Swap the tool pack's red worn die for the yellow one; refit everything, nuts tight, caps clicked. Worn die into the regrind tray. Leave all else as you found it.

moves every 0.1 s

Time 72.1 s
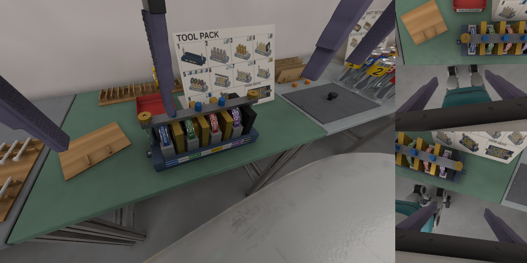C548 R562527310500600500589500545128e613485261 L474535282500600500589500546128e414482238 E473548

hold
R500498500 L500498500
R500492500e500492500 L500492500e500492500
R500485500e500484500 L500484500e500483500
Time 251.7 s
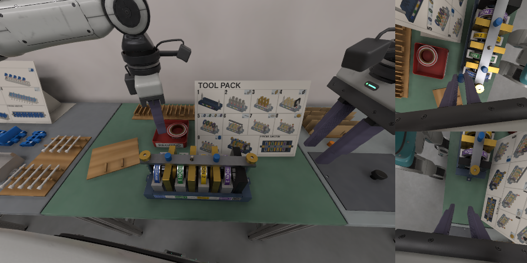C546 R568565293500600500503500600036e625519250 L476573319499600501532501405017e404514299 E510546

L543501467
L542504468
L539508470
L525513480
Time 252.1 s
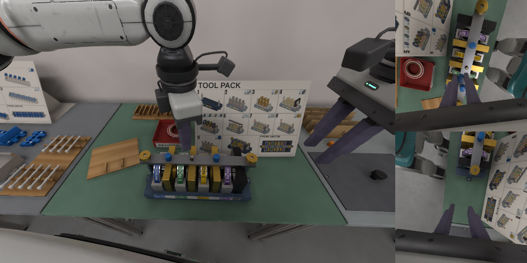C546 R568565293500600500503500600036e625519250 L492575306499600500532501405017e419511304 E510546

L511517491
L502512498
L500504500
hold
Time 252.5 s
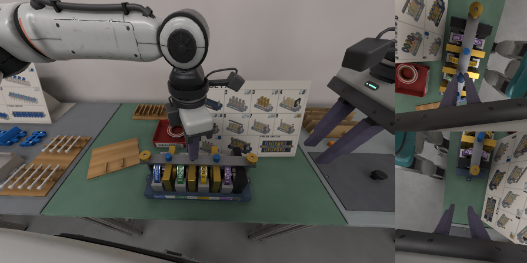C546 R568565293500600500503500600036e625519250 L497580302500600500532500405017e422513305 E510546

hold
L500504501
L500508501
L500510500
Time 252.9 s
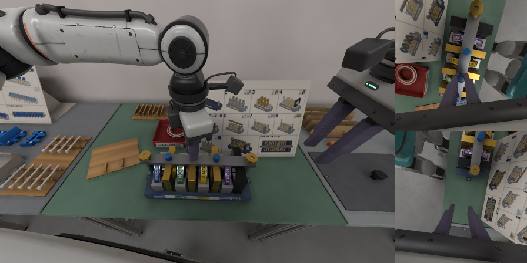C546 R568565293500600500503500600036e625519250 L497582303500600500532500405017e422513306 E510546

L500511500
L500511500e500502501
L500511500e500500500
L500511500e500503501
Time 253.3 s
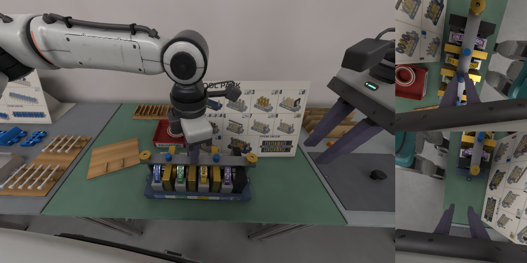C546 R568565293500600500503500600036e625519250 L497585303500600500532500405017e422514306 E510546

L499515500
L499515500
hold
hold
L499508500
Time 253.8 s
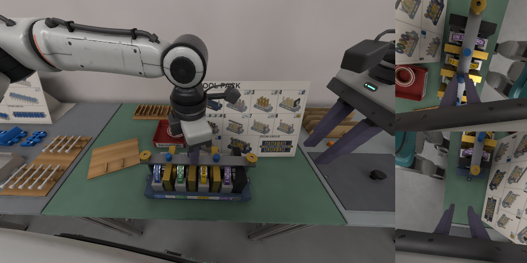C546 R568565293500600500503500600036e625519250 L497587303501600501532501405017e422515306 E510546

L499504500
L499500500
L499497500
hold
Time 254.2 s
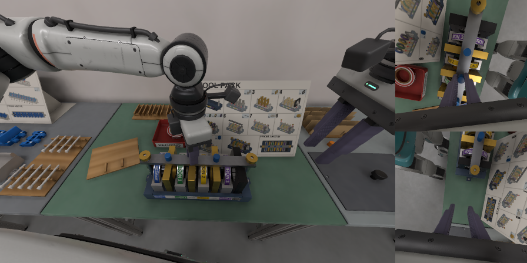C546 R568565293500600500503500600036e625519249 L497586302500600500532500405017e421515306 E510546

R500500500
L500497500
hold
hold
L500499500
L500501500500500500519
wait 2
